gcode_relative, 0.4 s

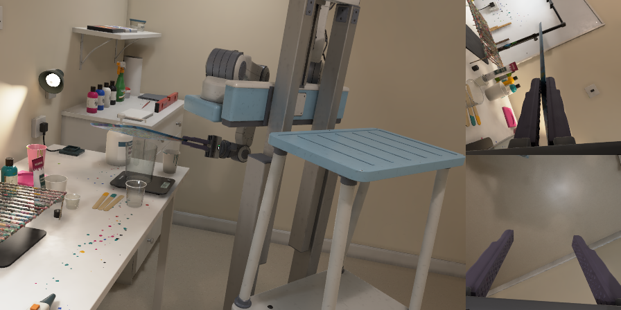R 529 -482 1146, 0 0 -100, 98 18 0, 80. L 453 180 985, 11 97 22, 26 -24 94, 7. Camera -828 1061 1408, 73 -63 -28, -61 -78 15

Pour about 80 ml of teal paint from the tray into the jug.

T2 G91 G1 X0.1 Y-0.5 Z2.2 A0.1 B0.3 C0.0 S0.0
